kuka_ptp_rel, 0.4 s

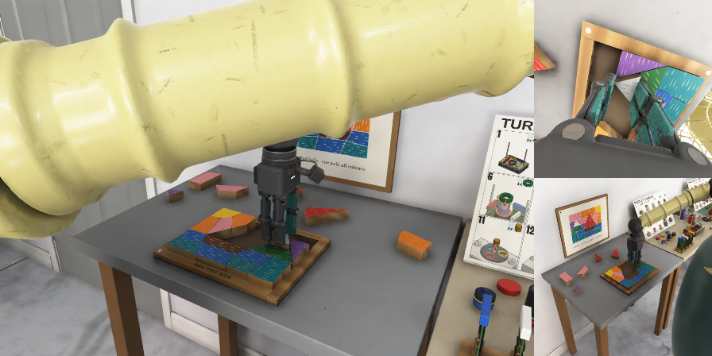R joints 116 56 51 120 -86 -68 -30, 626 -273 57, -1 0 -100, -100 3 1, 34. Torso joints 653. Base. Camera 0 -597 455, 81 45 -38, 48 -87 -1

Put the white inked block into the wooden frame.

PTP_REL {A1 -0.41, A2 -0.07, A3 -0.36, A4 -0.18, A5 -0.45, A6 0.55, A7 -0.02}
GRIP(29.6)
